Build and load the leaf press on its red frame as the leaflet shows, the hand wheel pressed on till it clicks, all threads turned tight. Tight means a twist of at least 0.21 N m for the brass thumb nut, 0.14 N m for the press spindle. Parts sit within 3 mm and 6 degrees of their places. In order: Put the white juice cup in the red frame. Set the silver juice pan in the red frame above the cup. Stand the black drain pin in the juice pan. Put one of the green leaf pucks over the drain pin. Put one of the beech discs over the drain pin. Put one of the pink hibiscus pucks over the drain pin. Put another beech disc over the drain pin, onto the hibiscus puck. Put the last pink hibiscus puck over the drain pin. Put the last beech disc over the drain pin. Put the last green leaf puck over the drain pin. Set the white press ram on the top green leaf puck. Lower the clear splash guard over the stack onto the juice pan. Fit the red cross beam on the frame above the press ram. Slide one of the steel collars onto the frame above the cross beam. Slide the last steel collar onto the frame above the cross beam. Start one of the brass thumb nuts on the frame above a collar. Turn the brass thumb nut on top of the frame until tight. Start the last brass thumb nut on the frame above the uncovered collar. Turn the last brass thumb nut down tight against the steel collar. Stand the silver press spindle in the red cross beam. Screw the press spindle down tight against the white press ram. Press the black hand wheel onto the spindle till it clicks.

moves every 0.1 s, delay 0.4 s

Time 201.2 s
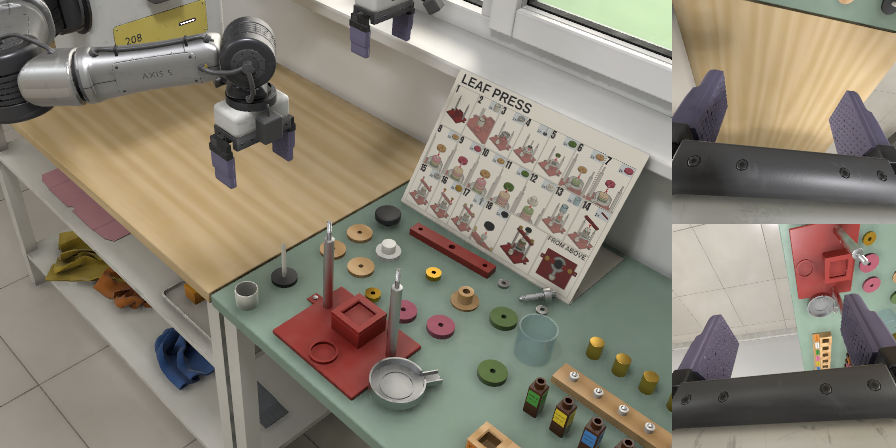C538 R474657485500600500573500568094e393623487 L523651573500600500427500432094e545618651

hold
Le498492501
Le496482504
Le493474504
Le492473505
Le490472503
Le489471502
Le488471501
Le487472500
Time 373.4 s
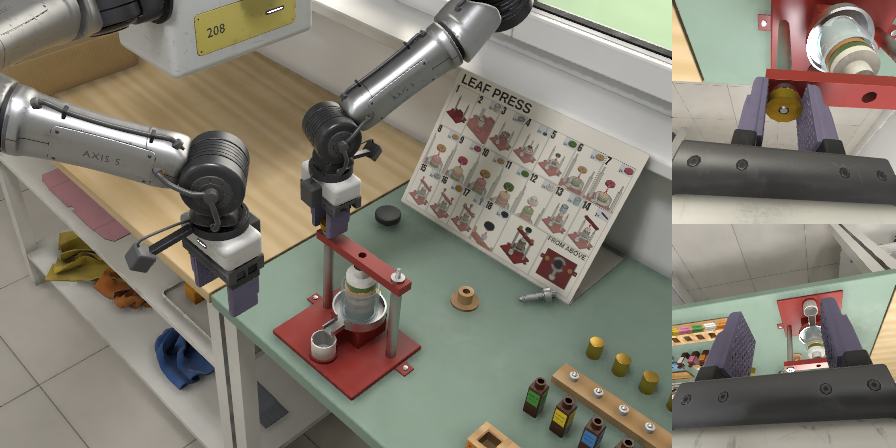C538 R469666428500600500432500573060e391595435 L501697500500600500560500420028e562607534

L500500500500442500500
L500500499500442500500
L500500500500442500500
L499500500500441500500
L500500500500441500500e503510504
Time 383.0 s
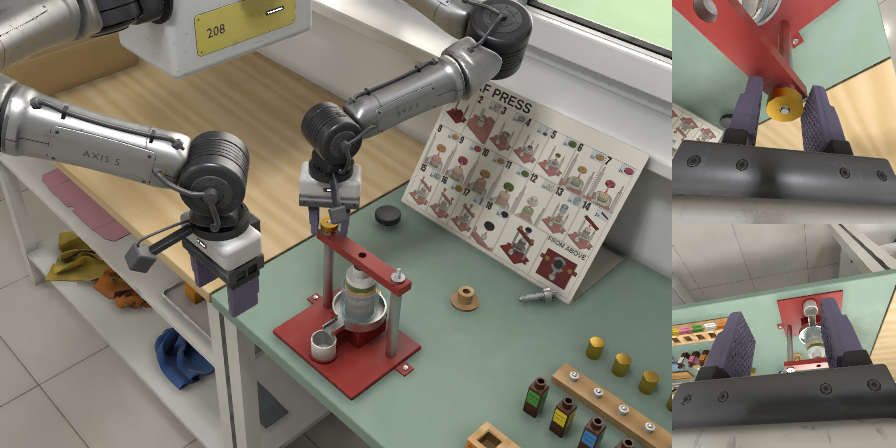C538 R469666428500600500432500573060e391595435 L501697500500600500400500508037e568633544

L500500500500560500500
L500500500500559500500e497483493
L500500500500559500500
L500500500500560500500
L500500500500560500500
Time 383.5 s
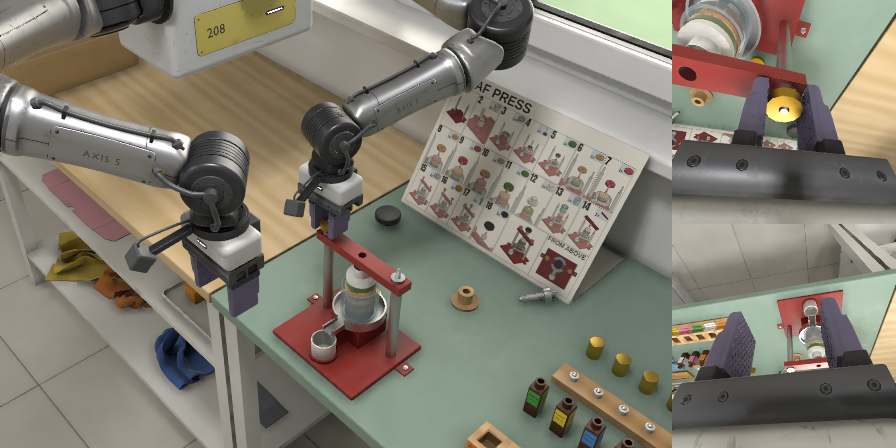C538 R469666428500600500432500573060e391595435 L501697500500600500435500576028e567626541

L500500500500559500500e496485494
L500500500500559500500
L500500500500560500500
L500500500500560500500
L500500500499559500500
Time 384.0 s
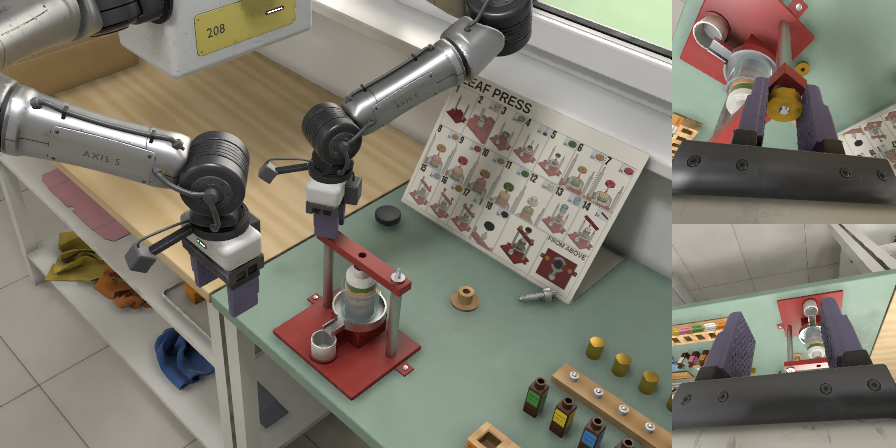C538 R469666428500600500432500573060e391595435 L501697500500600500538500593028e566619538

L500500500499560500500e495488495
L500500500500557500500
L500500500500488500500
hold
hold
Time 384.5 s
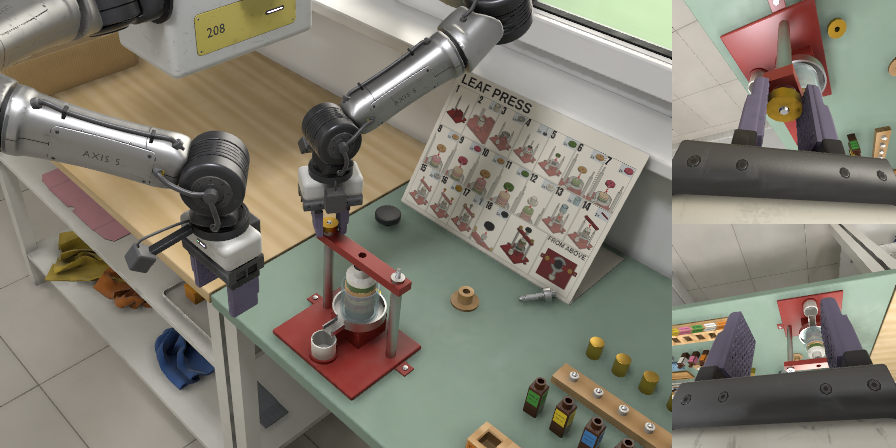C538 R469666428500600500432500573060e391595435 L501697500500600500599500511028e564613536

hold
hold
L500500500500507500500
L500500500500515500500
L500500500500521500500
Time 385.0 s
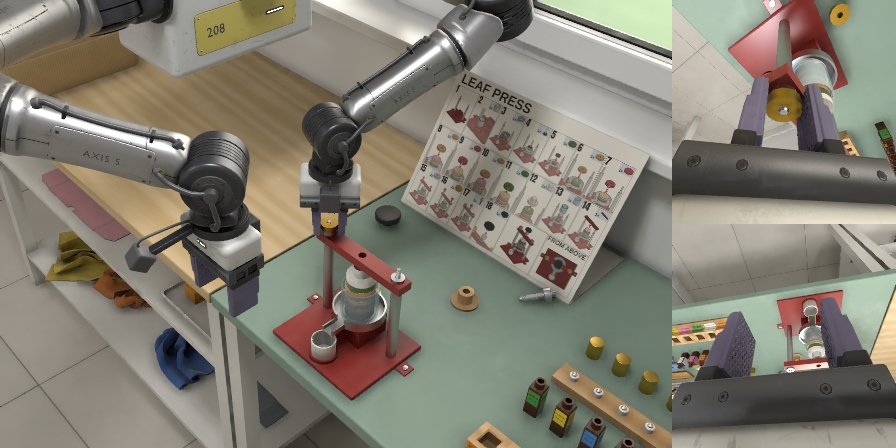C538 R469666428500600500432500573060e391595435 L501697500500600500600500499028e564612535

L500500500500522500500
L500500500500522500500
L500500500500520500500
L500500500500513500500
hold
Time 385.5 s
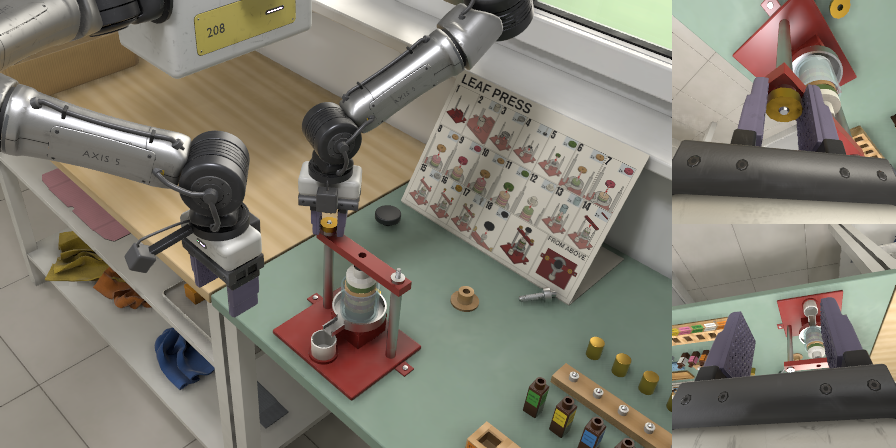C538 R469666428500600500432500573060e391595435 L501698500500600500599500484029e564612535

hold
L500500500500501500513
hold
hold
hold
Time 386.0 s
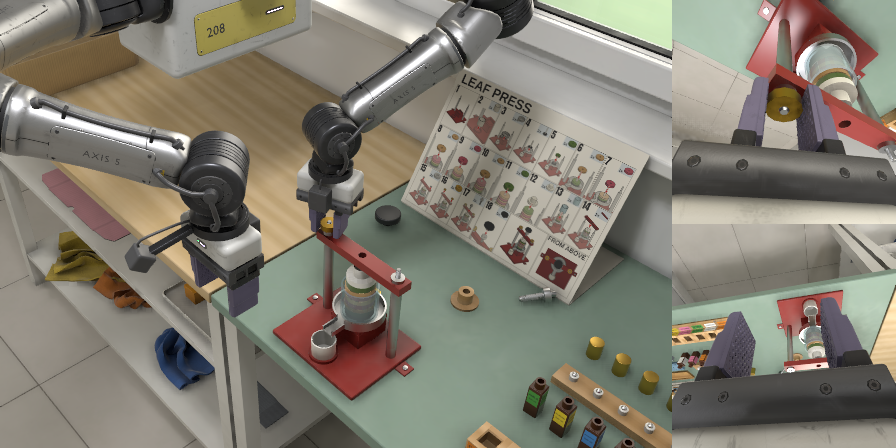C538 R469666428500600500432500573060e391595435 L501698500500600500591500458028e563610535

hold
hold
L500498500
L501492501500498500500
L502484503500493500500
L503477507500484500500
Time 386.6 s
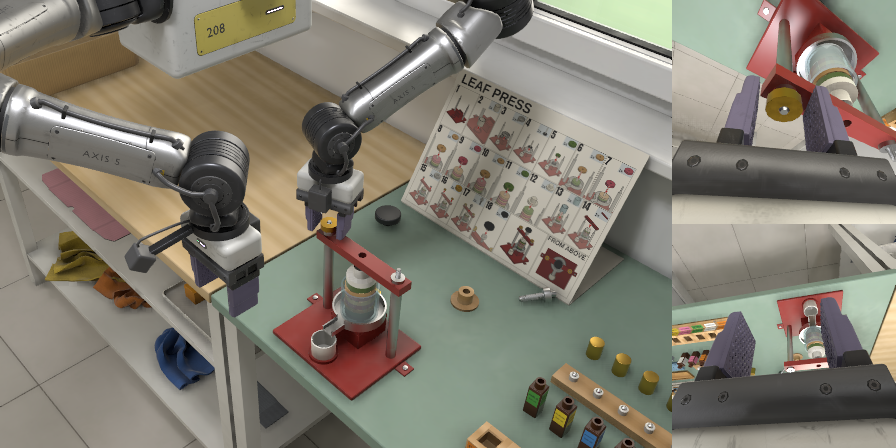C538 R469666428500600500432500573060e391595435 L501698500500600500591500458041e563610535

L504474511500474500500
L506478515500466500500e511485512
L507484516500462500500
L507489516500461500500
L507492516500460500500
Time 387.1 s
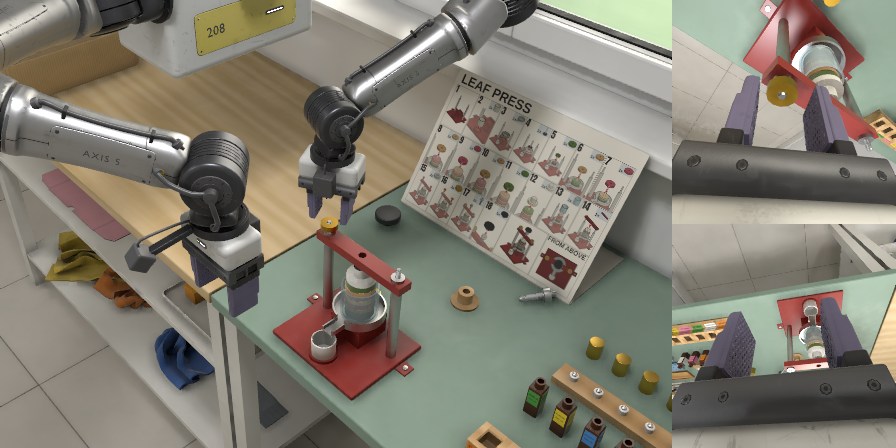C538 R469666428500600500432500573060e391595435 L502690502500600500596500473041e565607537

L508497515500460500500
L509503512501460500500
L510512509501460501500e508512510
L511521505500460501500
L513531501500460500500
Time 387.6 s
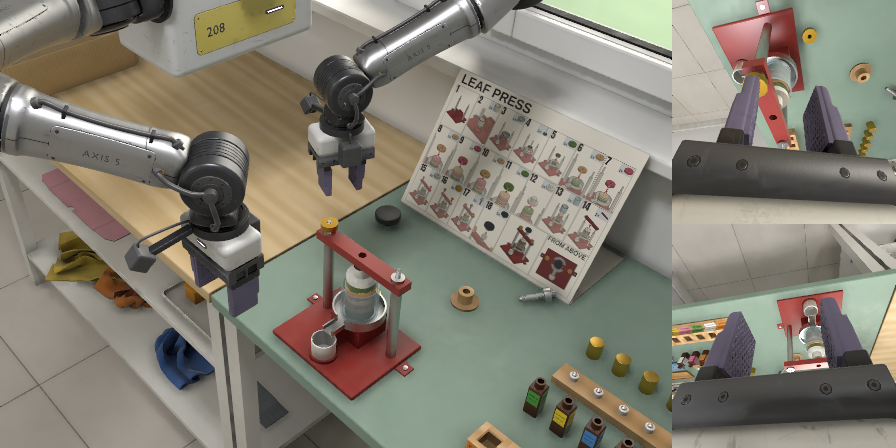C538 R469666428500600500432500573060e391595435 L506683510500600499591500542041e571602544

L514540498500461500500
L515547496500461500500
L516552494500460500500
L517555493500461500500
L516556493500462500500e495542509
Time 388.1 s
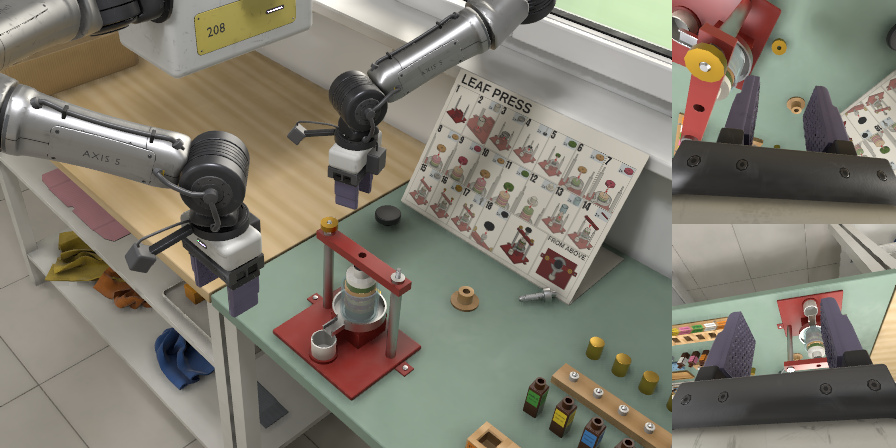C538 R469666428500600500432500573060e391595435 L512693513500600500539500592041e576611549

L515554494500466500500
L512550494500472499500
L508538496499480499500
L504525497499489500500
L502511499499496500500
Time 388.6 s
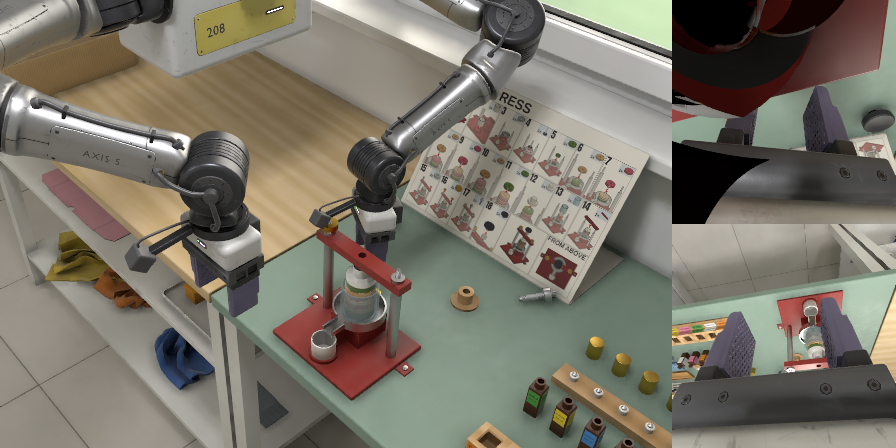C538 R469666428500600500432500573060e391595435 L520722510500600500470500595041e576634555

L501503500500499500500
hold
hold
L500503499
L500508499
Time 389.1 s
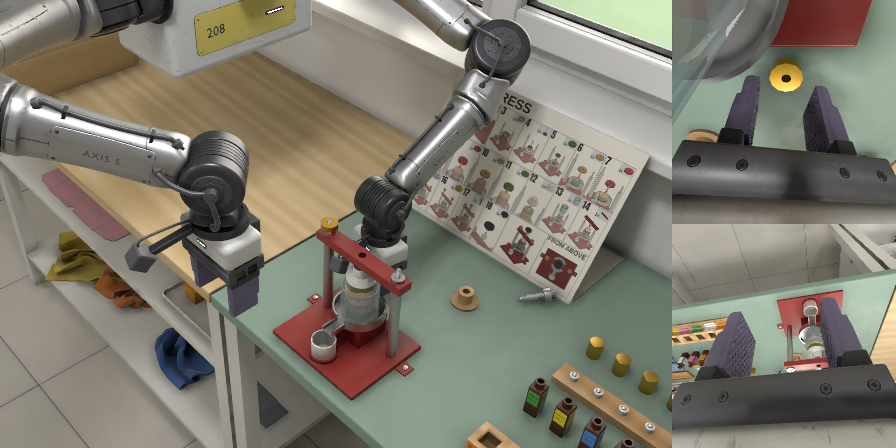C538 R469666428500600500432500573060e391595435 L523737508500600500446500584041e572647557

L500514500
L499517501
L499514501
L500508500
L501504500
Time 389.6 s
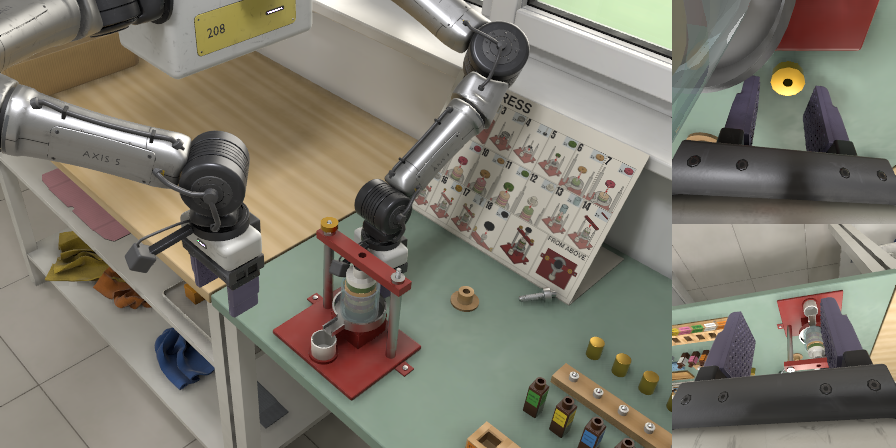C538 R469666428500600500432500573060e391595435 L523739508500600500446500584041e572648557

hold
hold
hold
L500500500500499500460
L500500500500499500460
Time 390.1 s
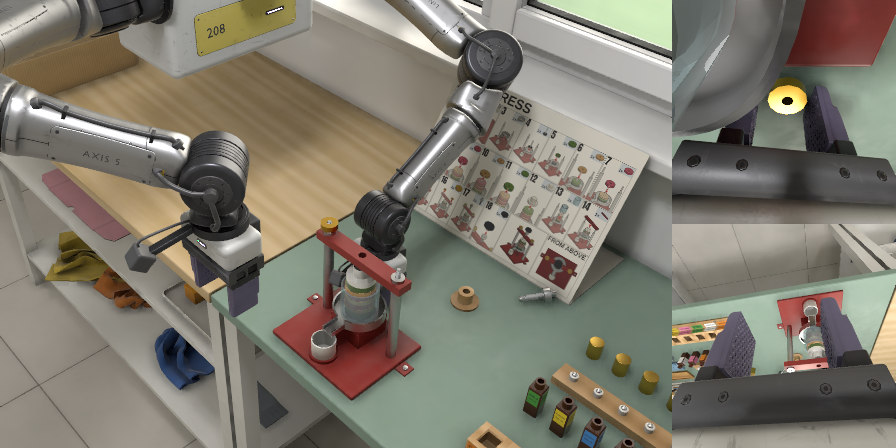C538 R469666428500600500432500573060e391595435 L523744508500600500446500584041e570652557

L500500500500500500460
hold
hold
L500500500500500500468
hold
hold
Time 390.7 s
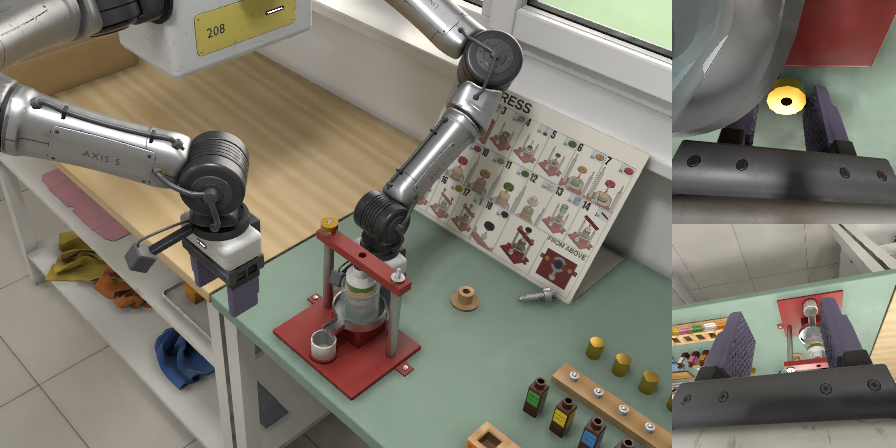C538 R469666428500600500432500573060e391595435 L523744508500600500446500584036e570652558

L500499500
L501492499
L502483498500499500500
L504470495500496500500e509480498
L505459491500492500500e512474498
L508451486500486500500e512473499
L511450483500481500500e511474500
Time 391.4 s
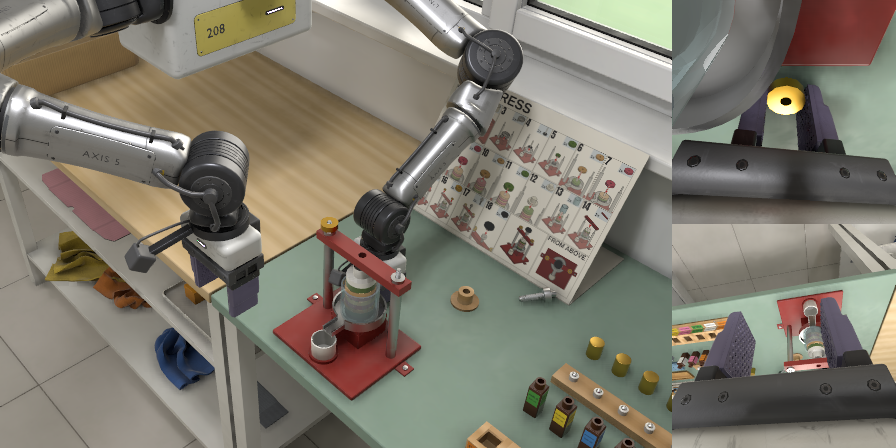C538 R469666428500600500432500573060e391595435 L523743508500600500446500584028e570651558

L514449479500477500500e510473499
L516448475500474500500e507475497
L516447472500472500500e504475494
L515448470500469500500e501475491
L509453467500467500500e496479486
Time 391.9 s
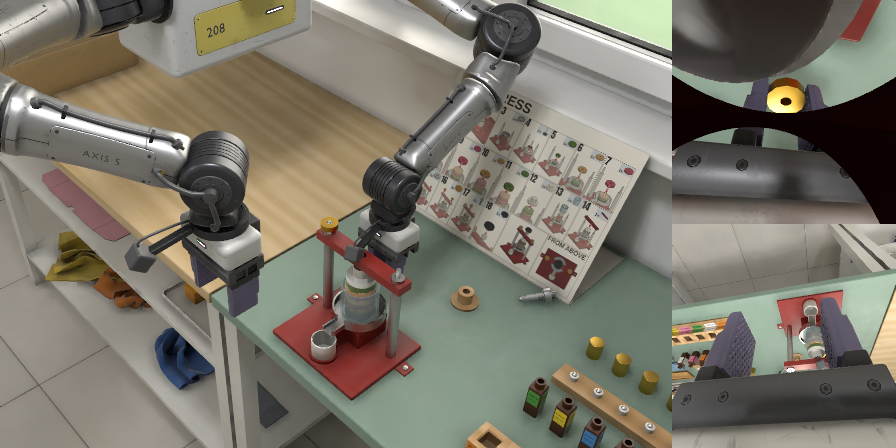C538 R469666428500600500432500573060e391595435 L527721503500600500431500572028e576639557

L501460465500465500500e490483480
L490476465500466500500
L482492467500469500500
L482505476500478500500
L488510486499487500500
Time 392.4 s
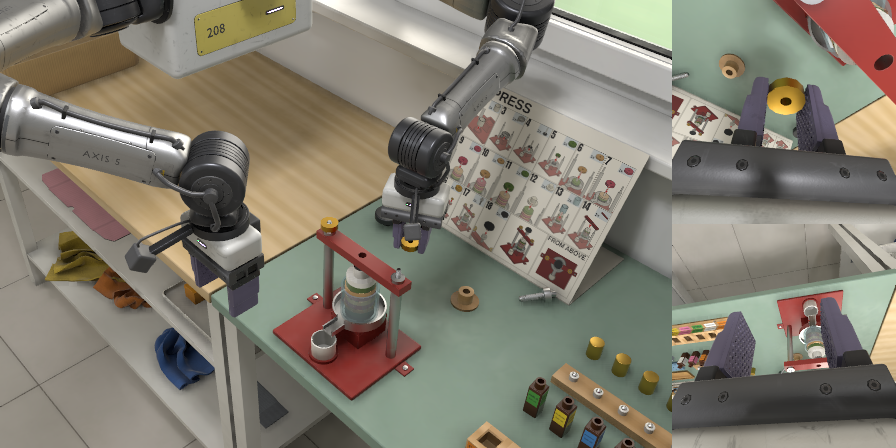C538 R469666428500600500432500573060e391595435 L534694488500600500403500526028e577626553

L496508494
hold
L500500500500500500500
hold
hold
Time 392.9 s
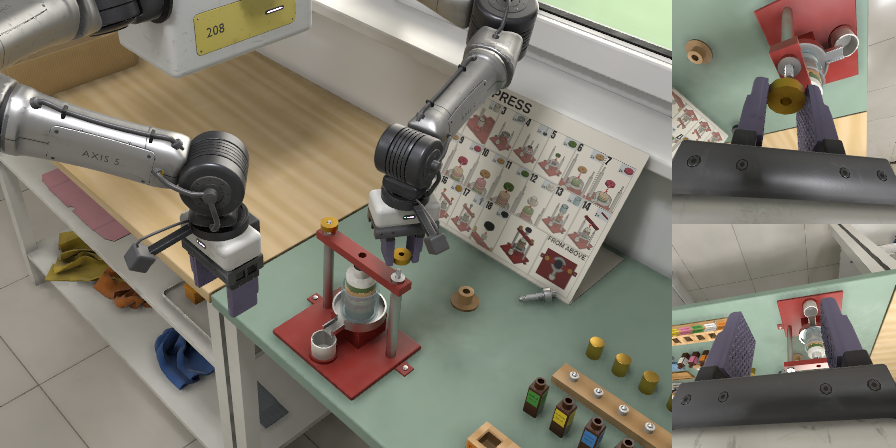C538 R469666428500600500432500573060e391595435 L527690473500600500402500479028e568626542

L500501500
L501503500
L500506500
L500508500
L500508500
L500508500
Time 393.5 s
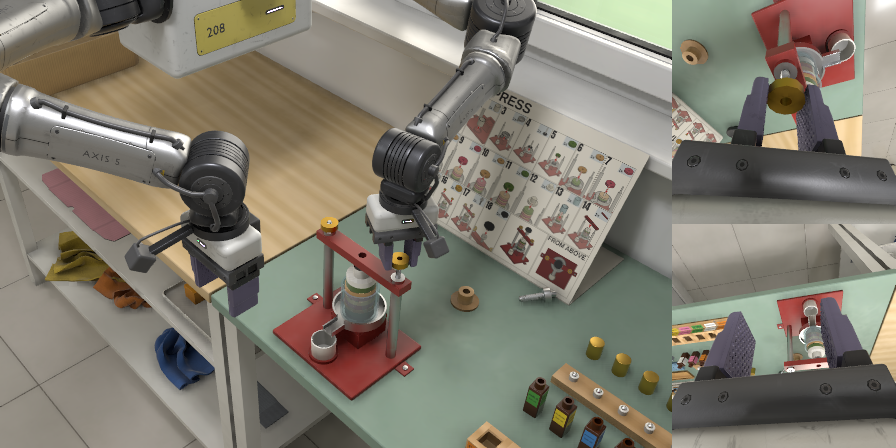C538 R469666428500600500432500573060e391595435 L527691473500600500402500478028e568627542

L500506500
L500504500499504500500
L502502500499523500500e501496499
L503500500500544500500
L504500499500555500500
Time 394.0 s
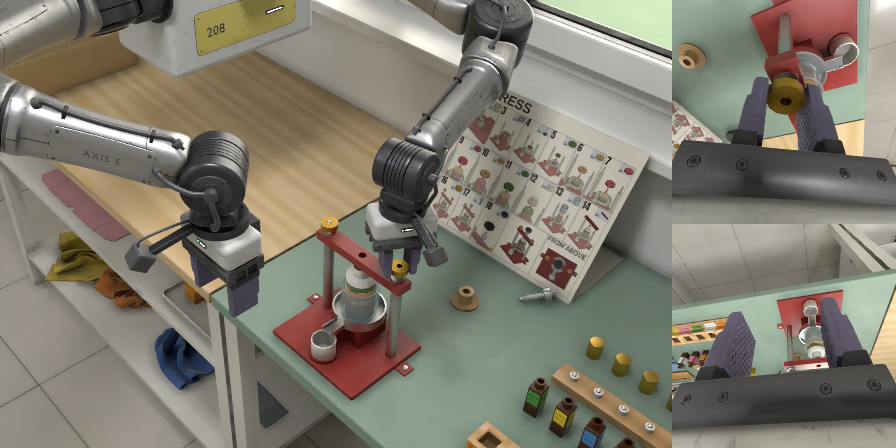C538 R469666428500600500432500573060e391595435 L527695473500600500402500478028e567629542

L504500498500557500500e500494498
L503500497500557500500e499493497
L503500497500557500500
L502500496500557500500
L501500496500557499500e498495497
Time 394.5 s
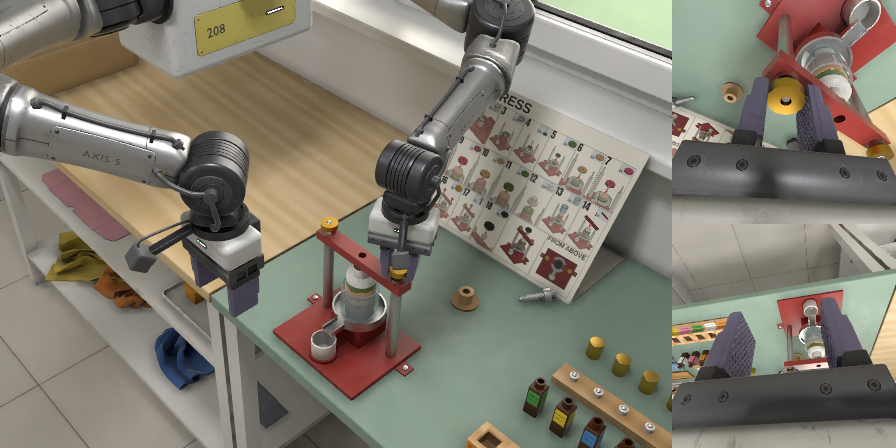C538 R469666428500600500432500573060e391595435 L528696473500600499409500541028e568628542

L500500496500557500500e497493495
L499500496500557500500
L499500496500557500500
L498500496500557500500
L497500497500557500500e497497497
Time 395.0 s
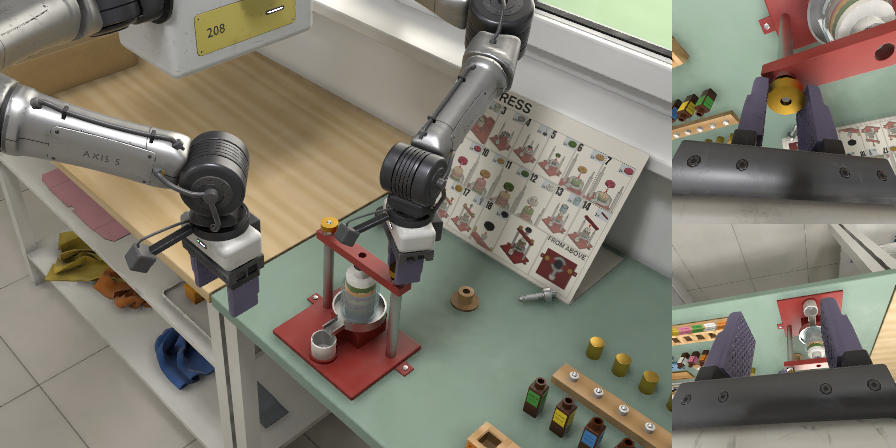C538 R469666428500600500432500573060e391595435 L529696471500600500489500599028e567625540

L497500498500557500500
L496500498500557500500
L496500499500557500500e497495496
L496500500500557500500
L496500501500553500500
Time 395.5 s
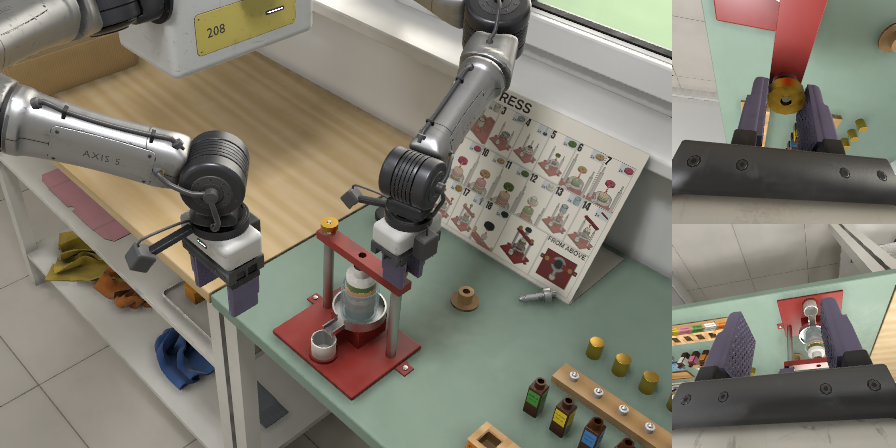C538 R469666428500600500432500573060e391595435 L529696470499600500580500559028e565624538

L498500501500534500500
hold
hold
hold
L500500500500500500510
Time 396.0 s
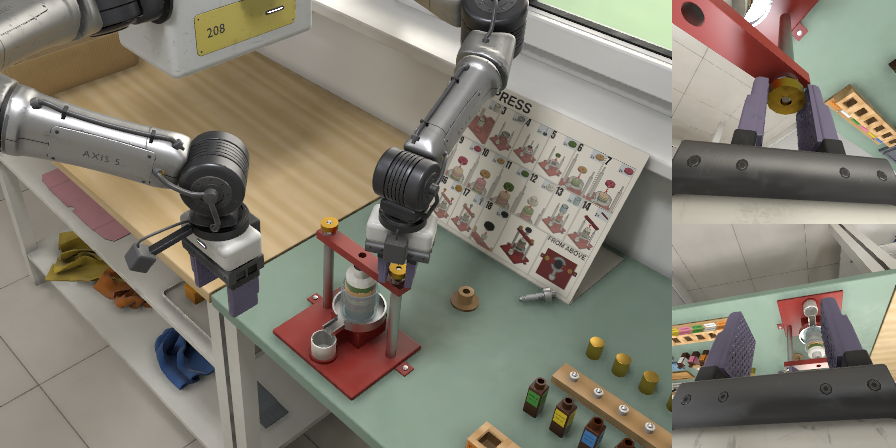C538 R469666428500600500432500573060e391595435 L527696469500600501594500466028e564623537

L500500500500500500508
hold
hold
L500500501500495500500
L501500502500487500500
L501500503500474500500e503498503
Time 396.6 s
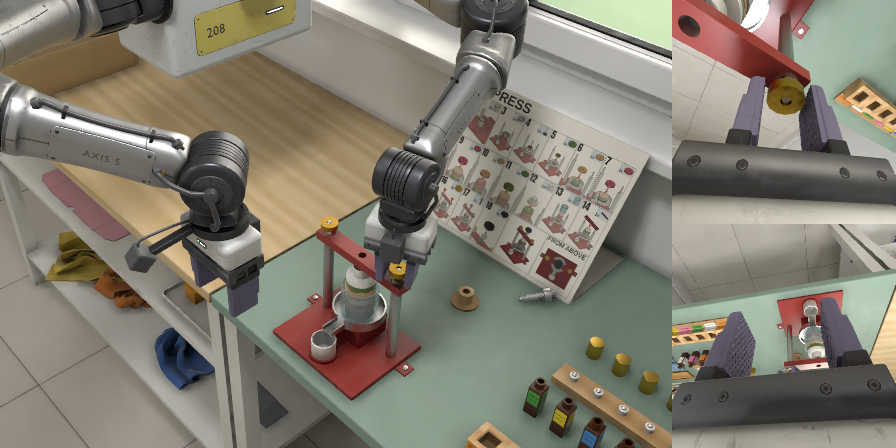C538 R469666428500600500432500573060e391595435 L527696469500600501592501461038e564623537

L502500503499461500500
L502500503500452500500
L501500503500448500500e502501502
L500500502500447500500
L500499500500447500500
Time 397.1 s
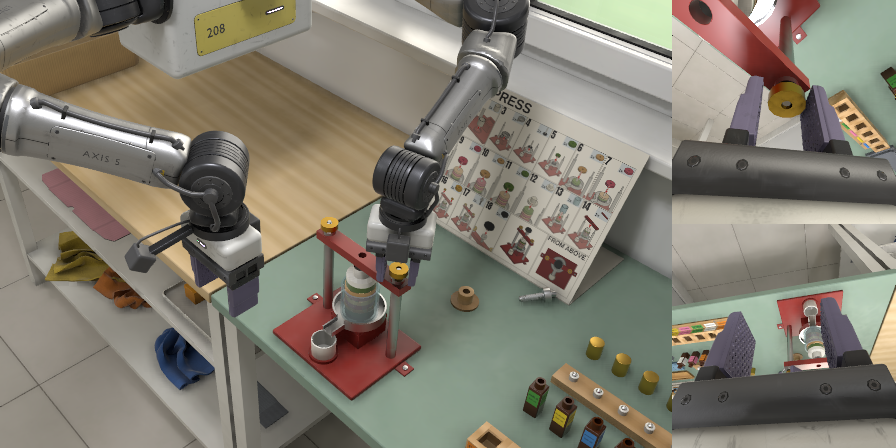C538 R469666428500600500432500573060e391595435 L527696470500600500599500488036e565623538

L500500500500447500500e500501500
L500500500500447500500
L500500500500447500500
L500500500500448500500
L500500500500448500500e500504501
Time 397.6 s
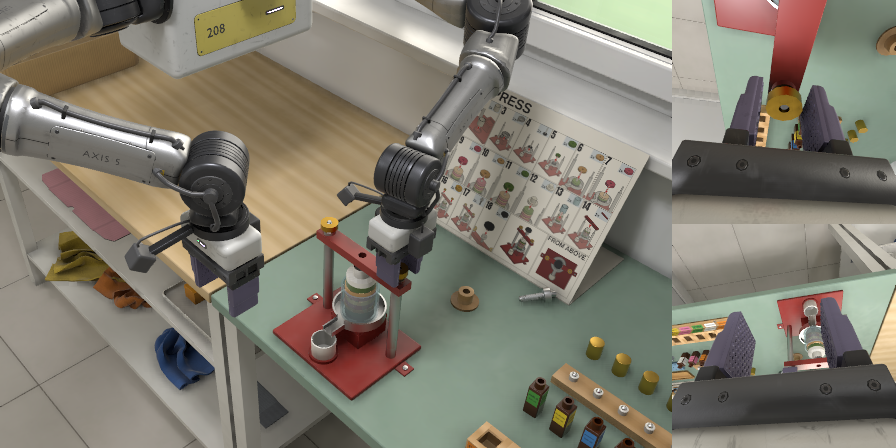C538 R469666428500600500432500573060e391595435 L527696471500600500568500574036e566624539

L500500500500447500500
L500500500500447500500e500503501
L500501500500447500500
L500500500500447500500e500503501
L500500500500447500500
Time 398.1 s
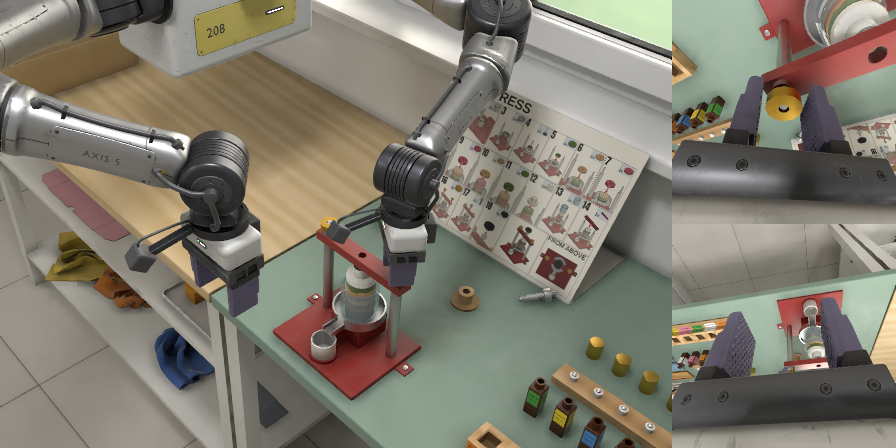C538 R469666428500600500432500573060e391595435 L527696471500600500478500598036e566626540

L500500500500447500500
L500501500500447501500e500504501
L500500500500448501500
L501499500500448500500
L500500500500447500500
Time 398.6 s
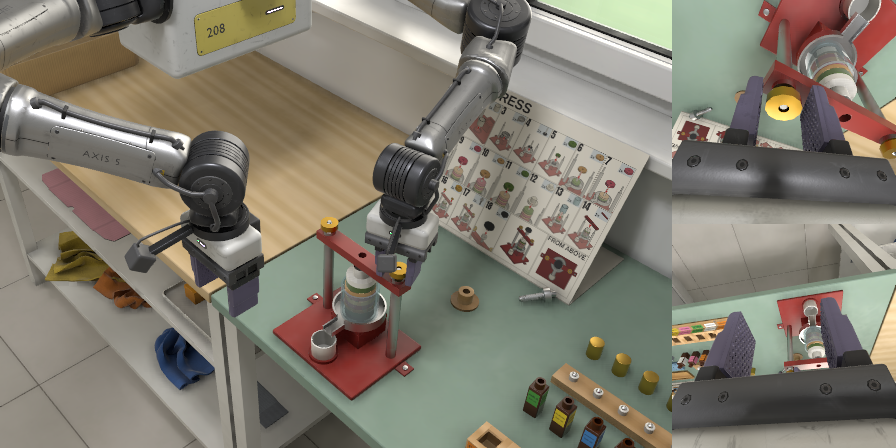C538 R469666428500600500432500573060e391595435 L527696471500600500407500537036e566628540

L499500500500447500500e500505502
L500500500500447500500
L500500500500447500500e500503501
L500501500500447500500
L500500500500448500500
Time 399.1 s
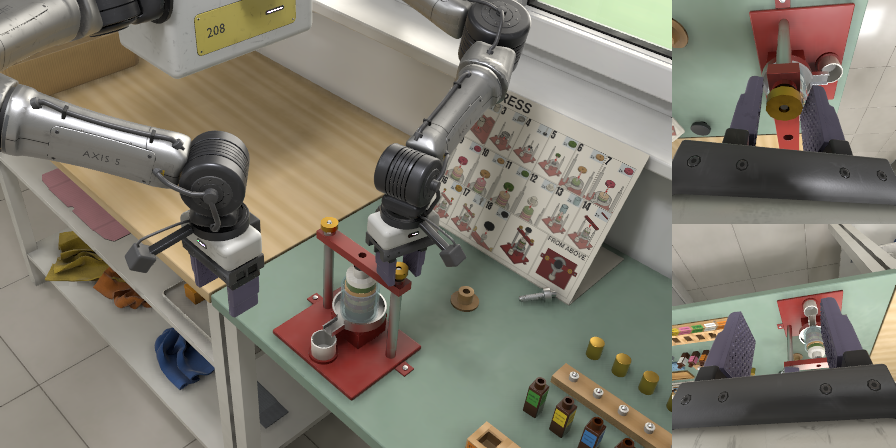C538 R469666428500600500432500573060e391595435 L527696471500600500417500444036e566631541

L500500500500448500500
L500500500500448500500e499506502
L500500500500455500500
L500500500500467500500
L500500500500480500500
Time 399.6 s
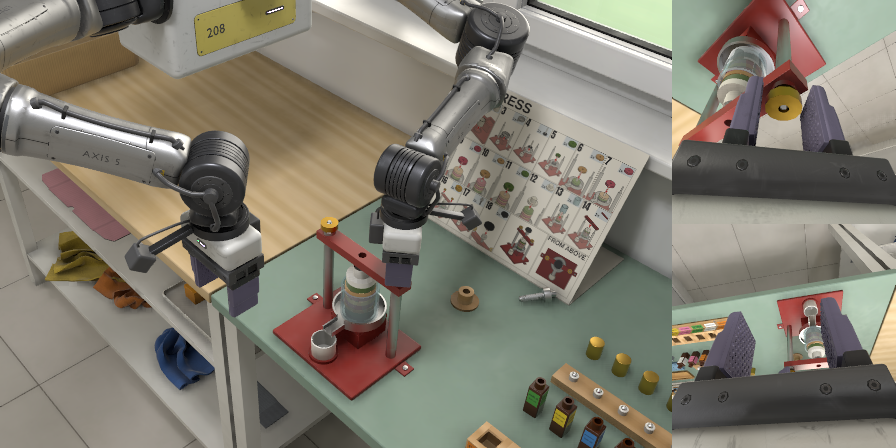C538 R469666428500600500432500573060e391595435 L527696471500600500499500400036e566634542

L500500500500491500500
hold
hold
L500500500500501500464
L500500500500506500500
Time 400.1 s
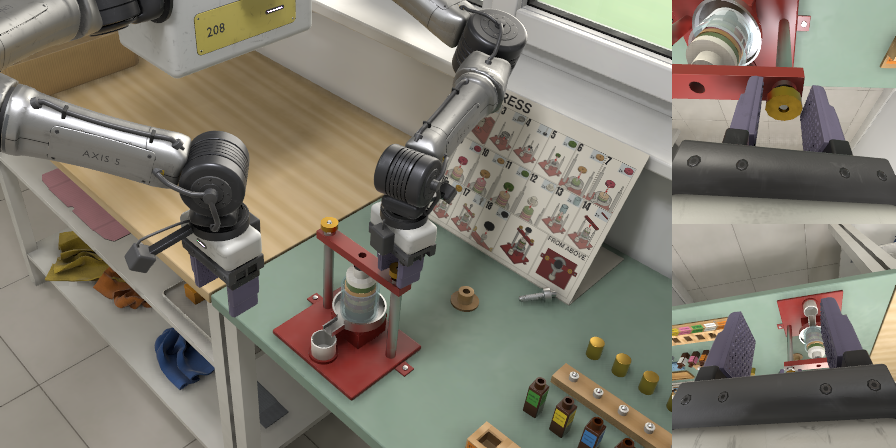C538 R469666428500600500432500573060e391595435 L527696471500600500557500418036e565637543

L500500500500525500500
L500500500500546500500e502491498
L500500500500557500500
L500500500500560500500
L500500500500560500500e501491498
L500500500500559500500
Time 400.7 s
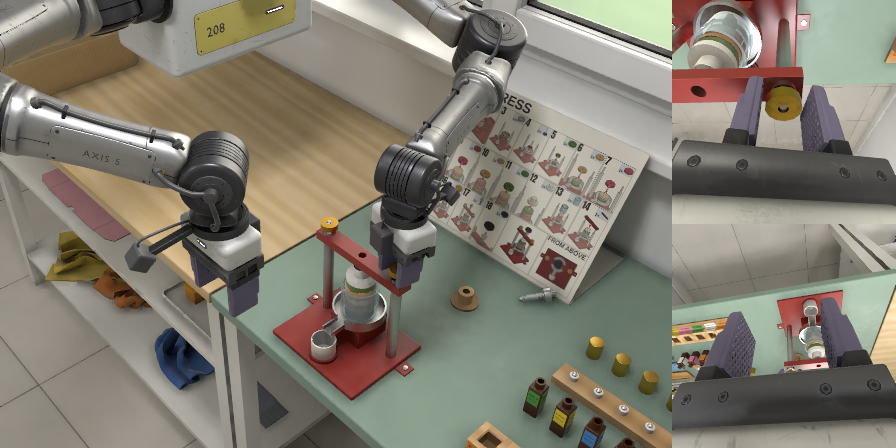C538 R469666428500600500432500573060e391595435 L527696471500600500544500410033e565637543

L500500500500559500500
L500500500500560500500e501493499
L500500500500560500500
L500500500500559500500e501492499
L500500500500559500500
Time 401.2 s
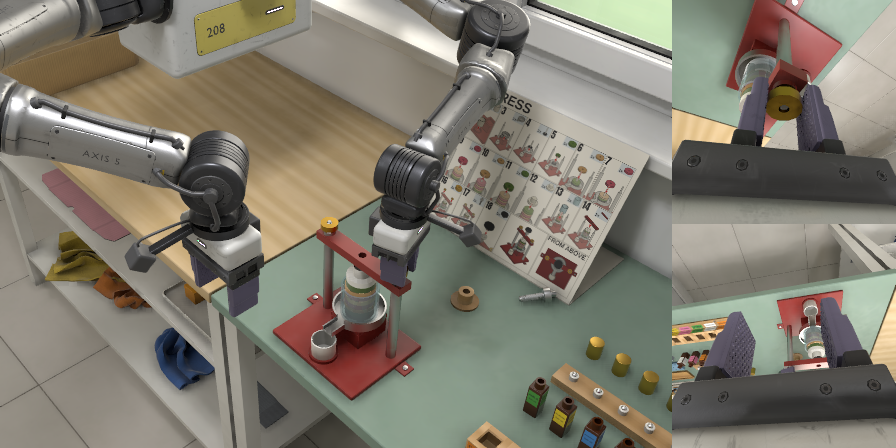C538 R469666428500600500432500573060e391595435 L527696471500600500443500418028e566632541

L500500500500560500500
L500500499500560500500e499494497
L500500500500560500500
L500500500500559500500
L500500500500559500500e500493498
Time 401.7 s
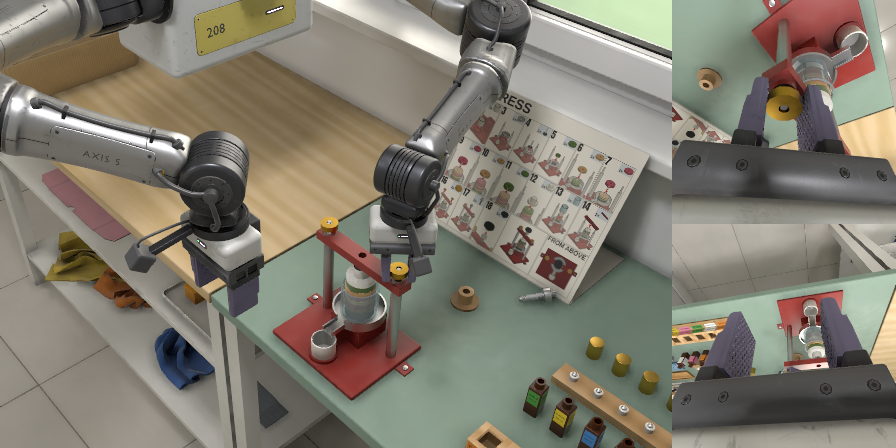C538 R469666428500600500432500573060e391595435 L527696471500600500401500513028e566629540

L500500500500559500500
L500500500500560500500
L500500500500560500500
L500500500500560500500e499496498
L500500500500559500500
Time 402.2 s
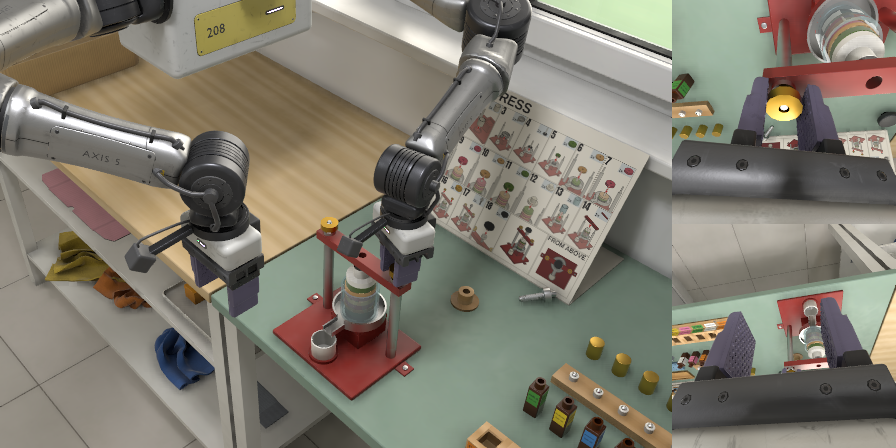C538 R469666428500600500432500573060e391595435 L527696471500600500465500594028e566626539

L500500500500559500500
L500500500500560500500e500495499
L500500500500560500500
L500500500500560500500
L500500500500555500500
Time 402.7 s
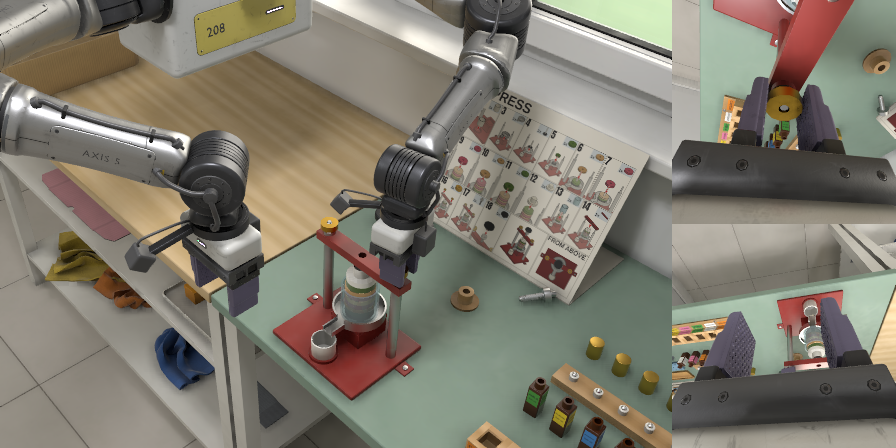C538 R469666428500600500432500573060e391595435 L527696471500600500567500574028e566624539

L500500500500535500500e499496498
L500500500500514500500
hold
hold
L500500500500499500510
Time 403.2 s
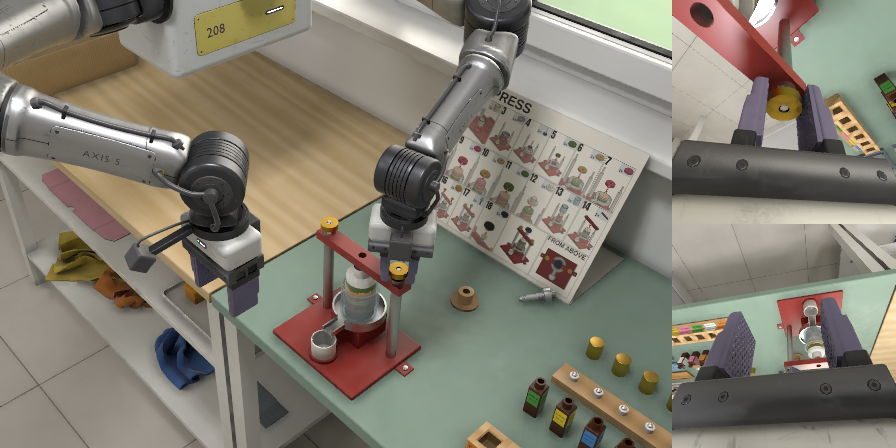C538 R469666428500600500432500573060e391595435 L527696471500600500597500477028e566623538

L500500500500495500508
L500500500500476500500
L500500500500455500500
L500500500500445500500
L500500500500443500500e500501500
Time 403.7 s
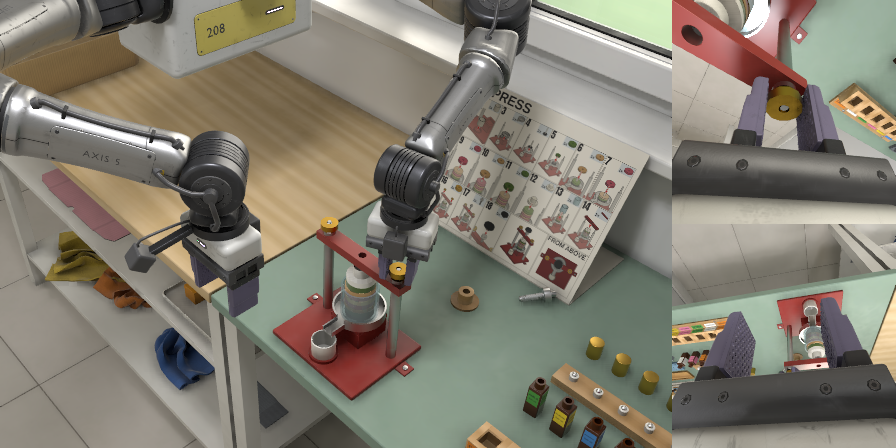C538 R469666428500600500432500573060e391595435 L527696471500600500594500466028e565622538

L500500500500443500500
L500499500500444500500
L500500500500443500500e501502502
L500500500500443500500
L500500500500443500500
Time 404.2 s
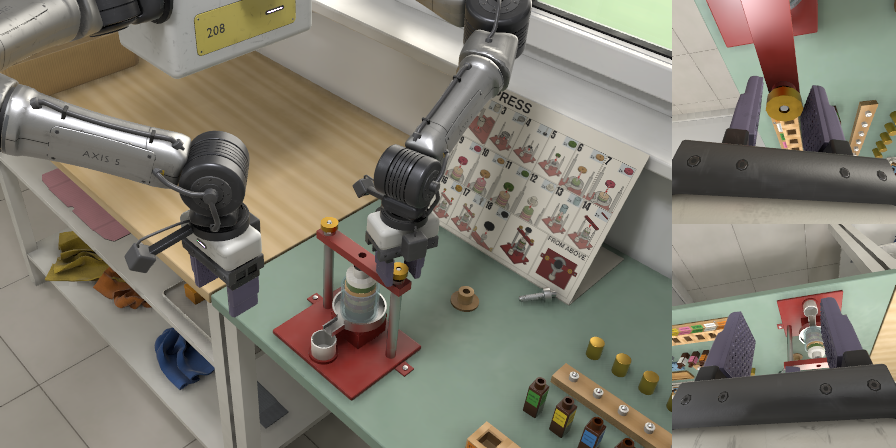C538 R469666428500600500432500573060e391595435 L527696471500600500588500548036e566624539

L500500500500443500500e500503501
L500501500500443500500
L500500500500444500500
L500500501500444500500e500503500
L500500500500443500500
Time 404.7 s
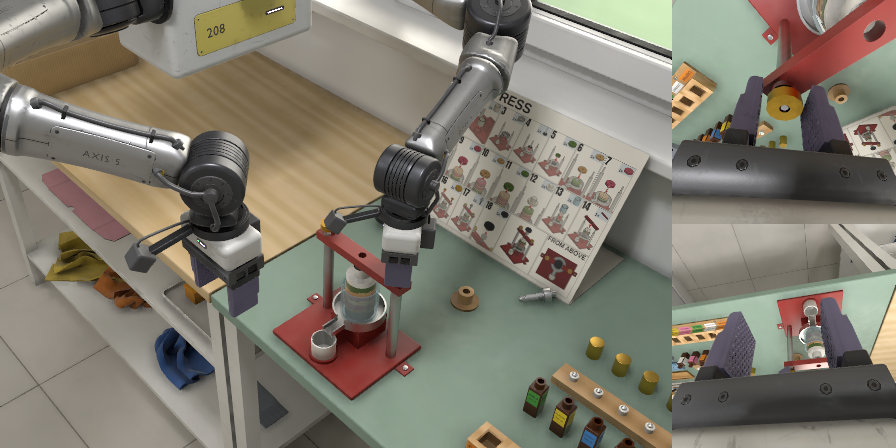C538 R469666428500600500432500573060e391595435 L527696471500600500503500600036e566625539

L500500499500443500500
L500500500500443501500e500505501
L500500501500444501500
L500500500500443500500
L500500500500443500500e499505500
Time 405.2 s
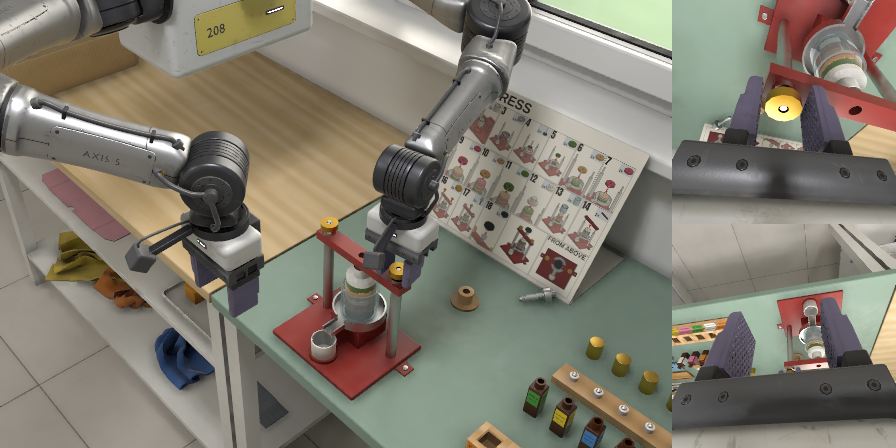C538 R469666428500600500432500573060e391595435 L527696471500600500415500553036e566627540

L500500500500443500500
L500500500500443500500
L500501500500444500500e500505502
L500500500500444500500
L500499500500443500500
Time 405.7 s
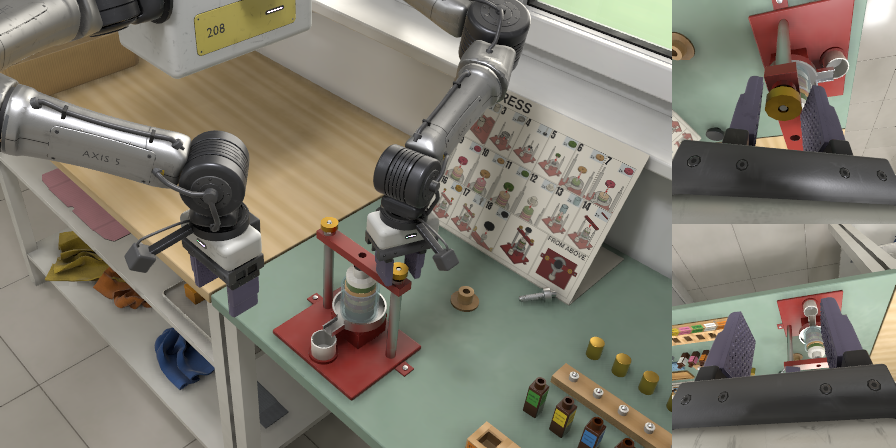C538 R469666428500600500432500573060e391595435 L527696471500600500411500454036e566630541

L500500500500443500500
L500501500500444500500e499507502
L500500500500443500500
L500500500500447500500
L500500500500466500500
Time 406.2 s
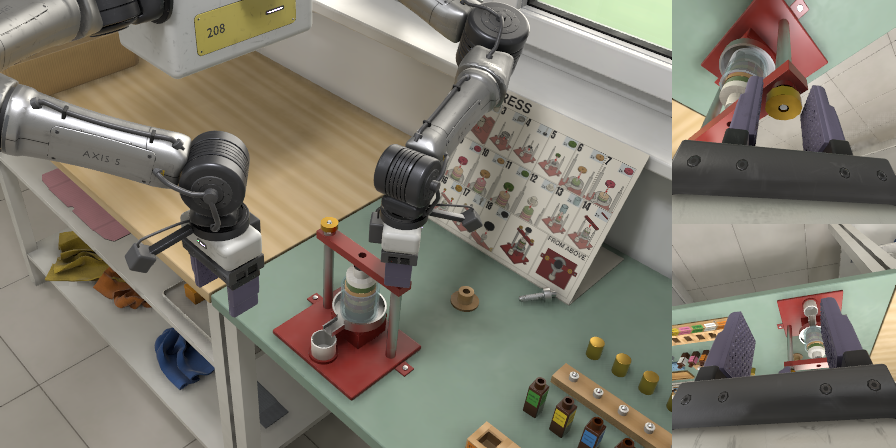C538 R469666428500600500432500573060e391595435 L527696471500600500495500400036e566633542

hold
L500500500
hold
L500500500500500500463
L500500500500501500500
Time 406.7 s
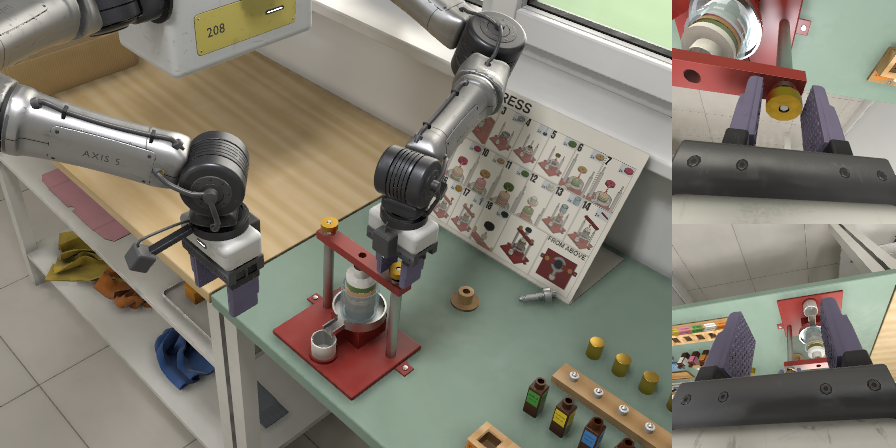C538 R469666428500600500432500573060e391595435 L527696471500600500570500428036e565638543

L500500500500505500500e501496499
L500500500500524500500e501494498
L500500500500544500500
L500500500500555500500e501491497
L500500500500557500500
L500500500500557500500
